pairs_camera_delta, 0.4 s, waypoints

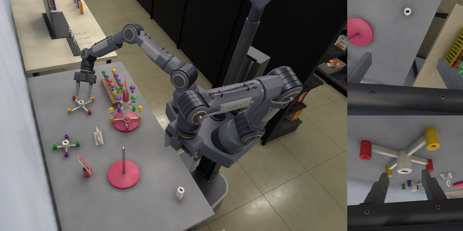R -511 -117 1408, -16 99 2, 99 16 3, 54. L 20 130 816, -13 68 72, 67 59 -44, 110. Base. Camera 1068, 13 -68 -72

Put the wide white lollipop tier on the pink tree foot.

R: position x=-9 y=+47 z=+3 rotation rx=+0.1 ry=-0.2 rz=-0.2 | L: position x=+0 y=+0 z=+0 rotation rx=+0.0 ry=-0.1 rz=+0.1 | base forward=+0 left=+0 turn_left=+0.0
